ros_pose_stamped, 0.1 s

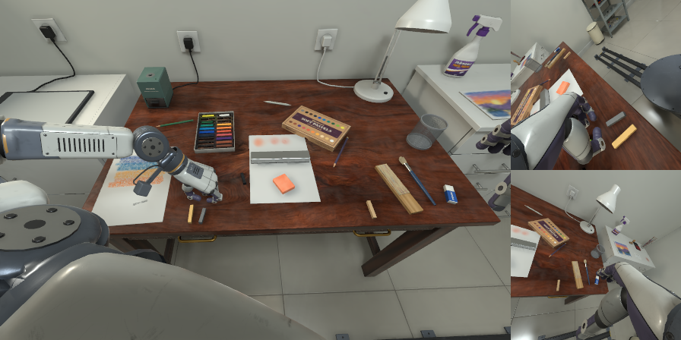R 450 -168 1080, 0 0 -100, 100 0 0, 96, tips 15 -12 123, 21 106 124, 4 106 125, -13 107 122, -28 104 102. L 335 318 779, -2 7 -100, -36 93 7, 5, tips 18 -32 106, 18 -62 108, 7 -43 74, -10 -41 66, -22 -39 59. Base. Camera 117 36 1324, 55 30 -78, 47 -88 0
right_pose: {position: {x: 0.4495, y: -0.1681, z: 1.0803}, orientation: {x: -0.707, y: -0.707, z: 0.000, w: 0.000}}
right_gripper: {position: 0.0960}
right_thumb: {thumb_x: 0.0150, thumb_y: -0.0120, thumb_z: 0.1231}
right_index: {index_x: 0.0211, index_y: 0.1056, index_z: 0.1242}
right_middle: {middle_x: 0.0040, middle_y: 0.1063, middle_z: 0.1253}
right_ring: {ring_x: -0.0125, ring_y: 0.1067, ring_z: 0.1216}
right_little: {little_x: -0.0281, little_y: 0.1044, little_z: 0.1022}
left_pose: {position: {x: 0.3350, y: 0.3182, z: 0.7788}, orientation: {x: 0.185, y: -0.982, z: -0.036, w: 0.006}}
left_gripper: {position: 0.0051}
left_thumb: {thumb_x: 0.0176, thumb_y: -0.0323, thumb_z: 0.1062}
left_index: {index_x: 0.0179, index_y: -0.0618, index_z: 0.1077}
left_middle: {middle_x: 0.0066, middle_y: -0.0431, middle_z: 0.0737}
left_ring: {ring_x: -0.0098, ring_y: -0.0405, ring_z: 0.0657}
left_little: {little_x: -0.0216, little_y: -0.0392, little_z: 0.0594}
base: {forward: 0.0000, left: 0.0000, turn_left: 0.000}

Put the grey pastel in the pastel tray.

right_pose: {position: {x: 0.4493, y: -0.1681, z: 1.0804}, orientation: {x: -0.707, y: -0.707, z: 0.000, w: 0.000}}
left_pose: {position: {x: 0.3350, y: 0.3181, z: 0.7757}, orientation: {x: 0.187, y: -0.982, z: -0.035, w: 0.007}}
left_gripper: {position: 0.0053}
left_thumb: {thumb_x: 0.0176, thumb_y: -0.0324, thumb_z: 0.1061}
left_index: {index_x: 0.0177, index_y: -0.0611, index_z: 0.1077}
left_middle: {middle_x: 0.0066, middle_y: -0.0432, middle_z: 0.0739}
left_ring: {ring_x: -0.0098, ring_y: -0.0405, ring_z: 0.0653}
left_little: {little_x: -0.0217, little_y: -0.0397, little_z: 0.0591}
base: {forward: 0.0001, left: -0.0001, turn_left: 0.000}
